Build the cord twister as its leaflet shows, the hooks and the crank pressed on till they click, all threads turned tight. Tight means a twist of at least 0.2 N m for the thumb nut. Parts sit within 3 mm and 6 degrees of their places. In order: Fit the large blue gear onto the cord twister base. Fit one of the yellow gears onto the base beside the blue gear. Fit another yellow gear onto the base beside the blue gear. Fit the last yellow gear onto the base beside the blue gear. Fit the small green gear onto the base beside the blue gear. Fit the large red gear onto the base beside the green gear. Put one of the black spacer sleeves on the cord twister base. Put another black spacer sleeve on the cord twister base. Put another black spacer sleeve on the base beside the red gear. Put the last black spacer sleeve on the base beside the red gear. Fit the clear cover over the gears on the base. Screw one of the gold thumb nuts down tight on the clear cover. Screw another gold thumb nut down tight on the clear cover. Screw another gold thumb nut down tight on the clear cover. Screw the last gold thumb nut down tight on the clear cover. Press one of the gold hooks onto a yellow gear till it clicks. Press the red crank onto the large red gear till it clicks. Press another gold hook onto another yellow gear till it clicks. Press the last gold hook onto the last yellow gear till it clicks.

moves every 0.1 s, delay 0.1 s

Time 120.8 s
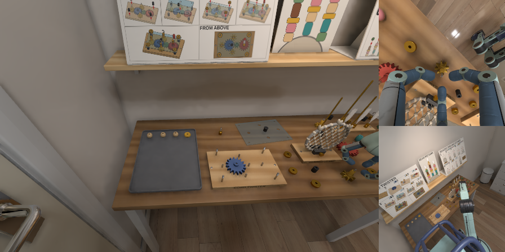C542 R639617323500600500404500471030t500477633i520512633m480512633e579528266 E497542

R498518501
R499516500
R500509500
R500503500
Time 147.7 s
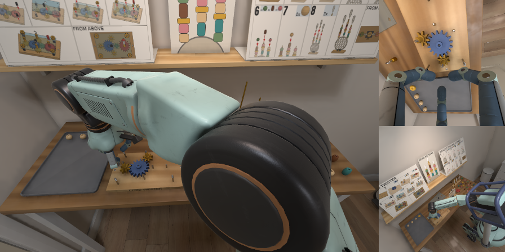C542 R443603326494599512435505425029t500478632i519511632m481511632e515534267 E497542

R494494498
hold
hold
hold
Rt500498503i502501503m498502503
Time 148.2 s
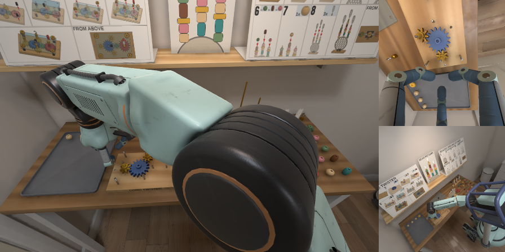C542 R441602326495599511435505424029t500478632i519511632m481511632e514535267 E497542

Rt500486510i513508511m487508511
Rt500464516i532518516m468518516
Rt500450512i544526512m456525512
Rt500460504i539522503m461522503
Rt500474498
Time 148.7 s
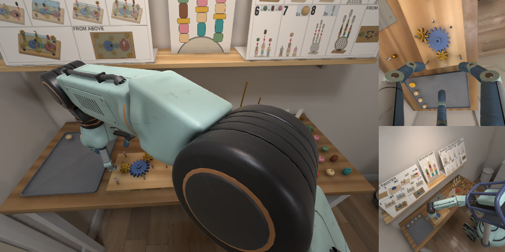C542 R441602326495599511435505424095t500444649i548528649m452527649e514535267 E497542

hold
Ri503502499m497502499
hold
R504500500t500513500i490495500m511494500
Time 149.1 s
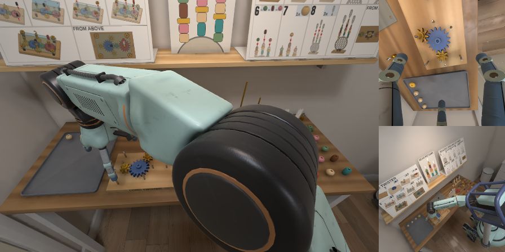C542 R441602326495599511435505424142t500418647i571540647m429541647e514535267 E497542

R512498500501500499500t500513500m511494500
R522496500502500497500i491495499m510495499
R530496500502500496500t500506499i492495499m509495499
R534495501502500495500t500505500i491494500m510494500
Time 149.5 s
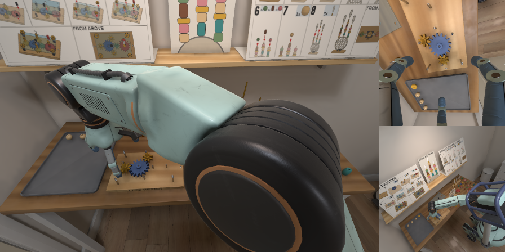C542 R447601326497599513435508425123t500430647i561535647m440535647e517532265 E497542

R536495501503501495500t500505500i490494500m511493500
R535495500503501495500t500506500i489494500m511493500
R536495500502500495500t500507500i490494500m511494500
R535495500502500495500t500508500i490494500m511494500
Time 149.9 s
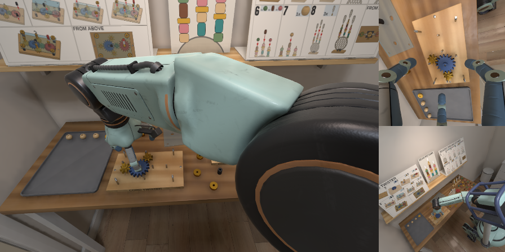C542 R462599326503598517435515426101t500437647i550528647m452527646e526526261 E497542

R534495500503501495500t500508500i490494500m511494500
R535495500503501494500t500509500i490494500m510494500
R535496501502501494500t500509500i489494500m510494500
R535496501502501495500t500510500i489494500m510494500
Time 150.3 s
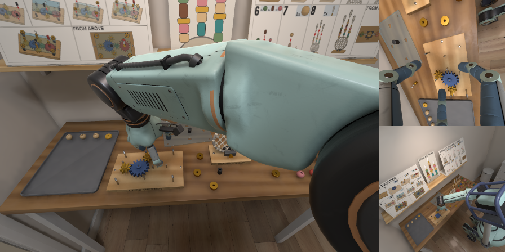C542 R478597326511597521436523427075t500447647i538521647m465520646e535521257 E497542

R535495500503501495500t500511500i489494500m510494500
R535494500503501494500t500512500i489494500m510494500
R534495501503501494500t500512500i489494500m510494500
R535496501503500495500t500513500i493496500m504498500
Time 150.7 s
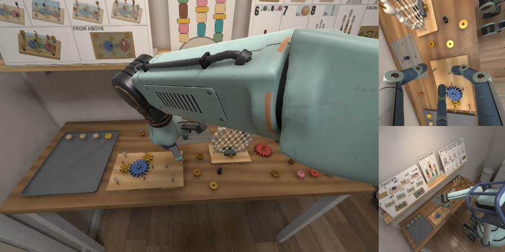C542 R493595327518595525437530429048t500460647i525514647m476514647e542518252 E497542

R535495501502500495500t500513500i495497500m505497500
R535495501502501495500t500513500i497498500
R535496501503501494500t500503498i495497498m505497498
R535495501503501494500t500505497i491495496m509495496
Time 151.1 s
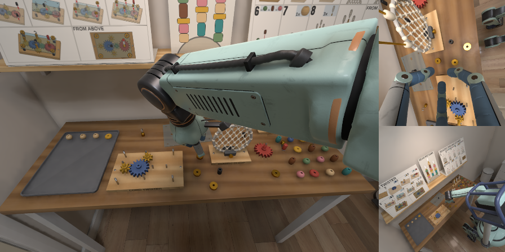C542 R509593327525593528439537430026t500477647i518510647m483510647e549515246 E497542

R535495501503501495500t500503499i498499499m502499499
R535496502503501495500t500507499i496498498m504498498
R535496502503500495500t500508498i494496497m506497497
R534496503503500495500t500508497i492495496m508495496
